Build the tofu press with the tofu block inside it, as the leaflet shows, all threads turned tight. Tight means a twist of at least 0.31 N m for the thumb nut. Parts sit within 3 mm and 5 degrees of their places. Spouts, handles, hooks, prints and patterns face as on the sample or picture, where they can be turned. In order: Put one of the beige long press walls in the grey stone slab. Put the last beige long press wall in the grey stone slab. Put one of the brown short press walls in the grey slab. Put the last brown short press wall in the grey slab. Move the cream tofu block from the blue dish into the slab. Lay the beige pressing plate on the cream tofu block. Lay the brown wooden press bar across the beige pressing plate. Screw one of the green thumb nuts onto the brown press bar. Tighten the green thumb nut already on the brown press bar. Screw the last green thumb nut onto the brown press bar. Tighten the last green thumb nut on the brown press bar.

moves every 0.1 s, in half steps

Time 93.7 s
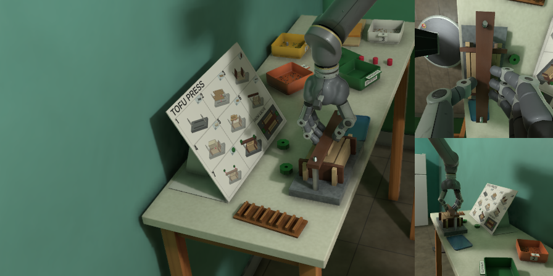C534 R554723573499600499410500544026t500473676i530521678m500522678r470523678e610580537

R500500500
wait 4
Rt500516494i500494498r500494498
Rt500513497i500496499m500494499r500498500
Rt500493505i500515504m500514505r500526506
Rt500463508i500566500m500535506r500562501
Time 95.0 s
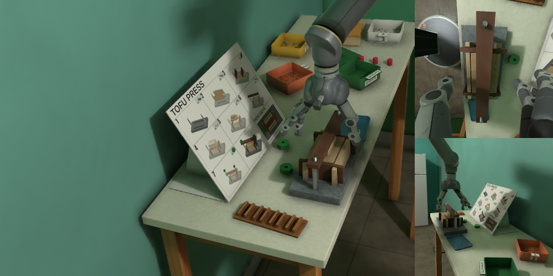C534 R554723573499600499410500544142t500416679i530612666m500581681r470617663e610580537

Ri500512490
Rm500503498
R500490500t500508499m500491499
R500474500t500511500m500489500
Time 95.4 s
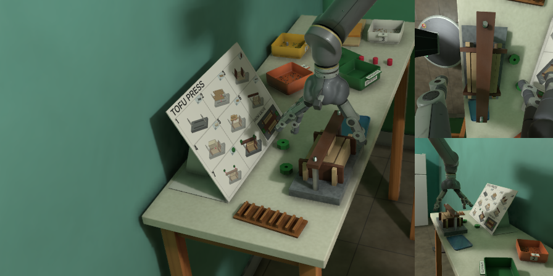C534 R554722573499600499410500544152t500410677i530624657m500586678r470624658e610580537

R493462500500496500500t500510499m500489500
R483458500500488500500t500509499m500489500
R468464503500478500500t500507499m500489499
R460476506500470500500t500507500m500489500
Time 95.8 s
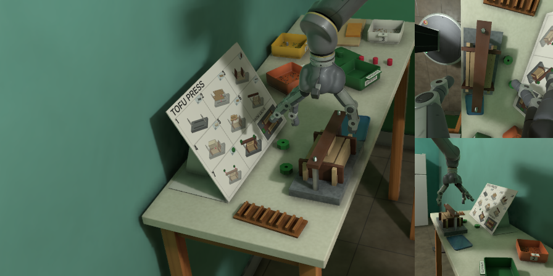C534 R550713573499600500406499535124t500423676i530624657m500571678r470624657e613578535

R456486506499466498500t500507500m500488500
R453492506500464500500t500507500m500488500
R450500505500462500500t500508500m500488500
R453506506500464500500t500508499m500488500
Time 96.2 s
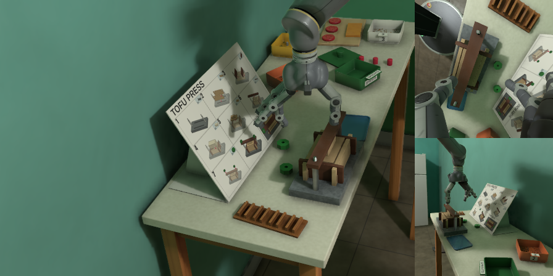C534 R540712574500600499400500508102t500431676i530624657m500556678r470624657e608581538

R455516505500464500500t500509499m500488500
R459526504501464502500t500509500m500488500
R468534503501464502500t500510500m500488500
R475540503501464502500t500510500m500495500
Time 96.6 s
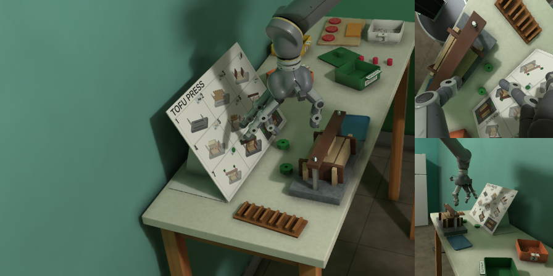C534 R531717575500600499402500480078t500441676i530624657m500542678r470624657e601586543

R480542502500466500500t500510500m500495500
R484546501500466500500t500510500m500497500
R490548502501464502500t500512500
R494546502501464502500t500512500
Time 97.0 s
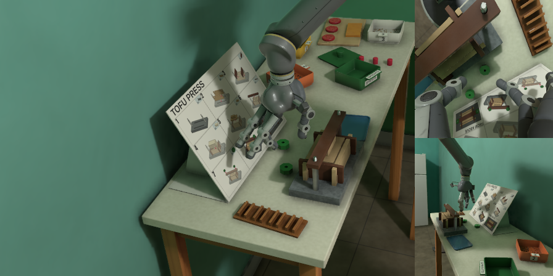C534 R527727576500600499411500455062t500452676i530624657m500537678r470624657e595592548

R496546501501466502500t500502500i500499501m500494499
R496546501501466502500t500507499i500497503m500485497r500497503
R497544499500476500500t500503500i500500501m500498500r500500499
R498540501500490500500i500501499m500505501r500501499
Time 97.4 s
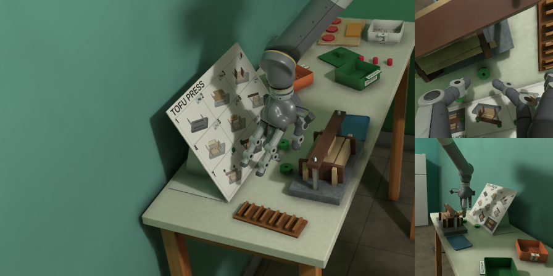C534 R526737576500600500424500435045t500460676i530623658m500528677r470623659e591597553

R500532500t500501500
R502520499
R502510499
R500506500
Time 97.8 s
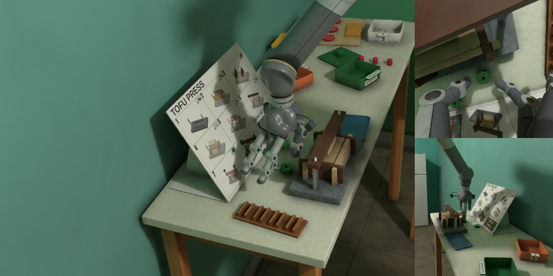C534 R526742576500600500425500434052t500461676i530624657m500536678r470625657e589600554

hold
hold
hold
hold
R501504502
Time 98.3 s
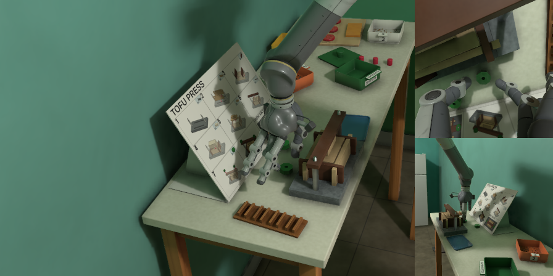C534 R526743576500600500425500434052t500461676i530624657m500536678r470625657e589600554

R501510502
R501510502
R502510499
R502510499
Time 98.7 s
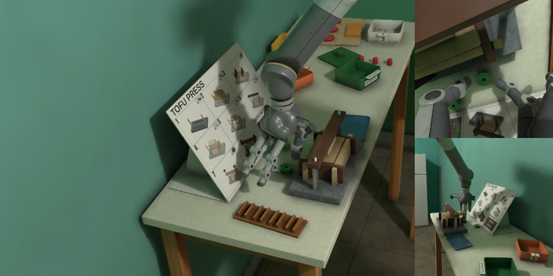C534 R526745576500600500425500434052t500461676i530624657m500536678r470625657e588601555

R500510500
R498508501
R500508500
R502510499
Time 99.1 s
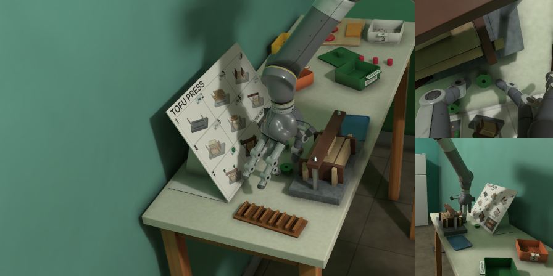C534 R526747576500600500425500434052t500461676i530624657m500536678r470625657e587603556

R500510500
R500510500
R500508500
hold
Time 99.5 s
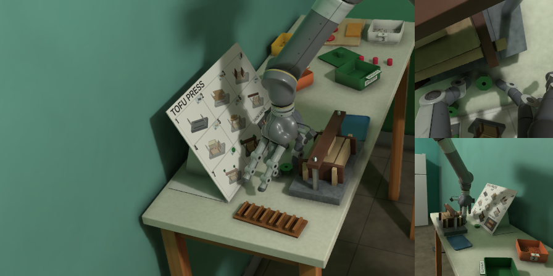C534 R526749576500600500425500434052t500461676i530624657m500536678r470625657e586604556

R500502500
R500500500
hold
Rt500505500m500495500
Rt500512500m500488500
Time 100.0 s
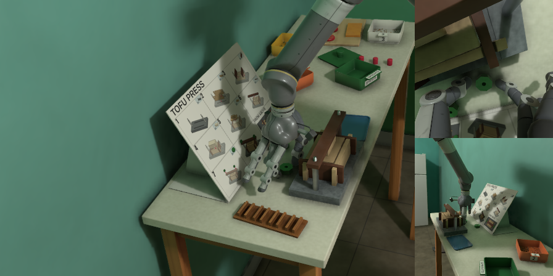C534 R526749576500600500425500434048t500463676i530624657m500534678r470625657e586604556

Rt500512500m500488500
Rt500501500m500498500
Rt500504499i500498502m500493498r500497503
Rt500508498i500496504m500487496r500493506
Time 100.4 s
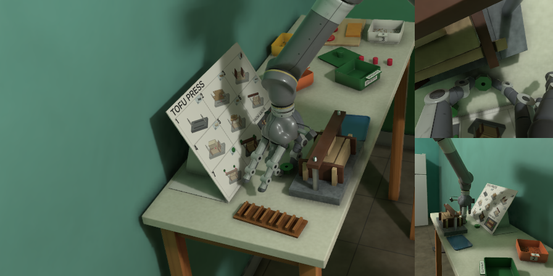C534 R526749576500600500425500434032t500470676i530624657m500525678r470624658e586604556

Rt500513496i500493506m500481494r500493506
Ri500492506m500484495r500492506
Rt500512497i500492506m500484495r500492506
Ri500492506r500492506
